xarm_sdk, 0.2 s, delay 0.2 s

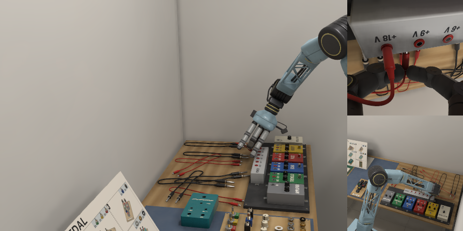R 704 -234 66, 44 31 -84, -16 95 27, 2, tips 0 -13 159, 30 95 176, 0 12 161, -30 103 173. Base. Camera 241 1500 722, 41 -87 -27, -91 -41 -5
arm.set_servo_cartesian([704.2, -233.7, 65.8, 162.2, 27.8, -179.1])
arm.set_gripper_position(12)
arm.move_thumb(0.0, -13.5, 159.0)
arm.move_index(30.3, 94.9, 176.1)
arm.move_middle(0.0, 11.9, 161.5)
arm.move_ring(-30.3, 103.0, 173.4)
base.move(0.0, 0.0, 0.0)

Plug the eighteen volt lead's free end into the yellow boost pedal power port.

arm.set_servo_cartesian([696.5, -236.5, 73.9, 162.7, 21.5, -177.0])
arm.set_gripper_position(0)
arm.move_thumb(0.0, -8.5, 155.9)
arm.move_index(30.3, 94.5, 176.3)
arm.move_middle(0.0, 3.0, 157.0)
arm.move_ring(-30.3, 108.0, 169.9)
